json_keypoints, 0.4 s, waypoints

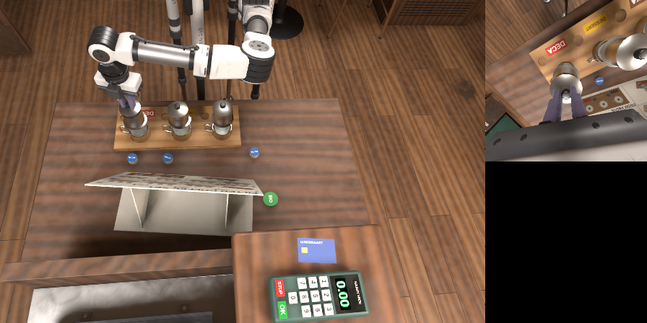R 379 -506 192, 0 -1 -100, 65 76 0, 17. Base. Camera 1013 -539 973, -36 28 -89, 49 87 7
{"arm": {"points": [378.8, -504.5, 311.9, 367.3, -519.5, 192.0, 390.9, -491.5, 191.8]}, "base": [0.0, 0.0, 0.000]}

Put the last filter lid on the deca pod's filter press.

{"arm": {"points": [379.1, -504.1, 298.1, 369.4, -517.0, 178.2, 389.3, -493.5, 178.0]}, "base": [0.0, -0.1, 0.000]}
